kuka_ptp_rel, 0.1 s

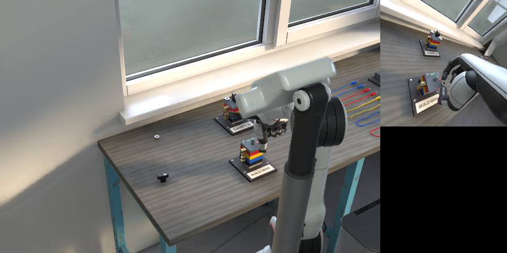R joints 25 -7 132 -43 25 42, 497 -237 97, 2 -4 -100, 72 -69 4, 9, tips 20 44 154, 30 86 157, 9 63 98, -14 59 89, -30 58 79. Torso joints 348. Base. Camera -514 642 1128, 70 -41 -59, -50 -86 0

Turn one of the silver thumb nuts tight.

GRIP(0.2)
SET_thumb({thumb_x -1.4, thumb_y 1.6, thumb_z -0.1})
SET_index({index_x 1.0, index_y -1.2, index_z 0.0})
